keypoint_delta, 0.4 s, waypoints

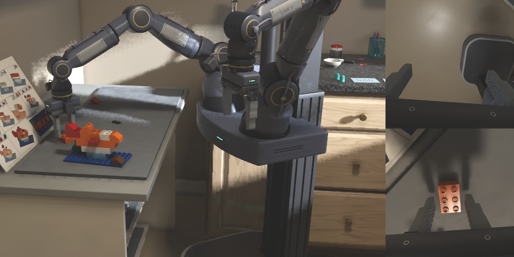R -430 586 1555, 0 100 0, 68 0 73, 43. L 118 391 1154, 0 100 0, -41 0 91, 110. Base. Camera 632, 0 34 94, 100 -1 0

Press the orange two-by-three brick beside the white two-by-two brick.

R499516500528500530474499472 L500500500500500501500500500 B500500500
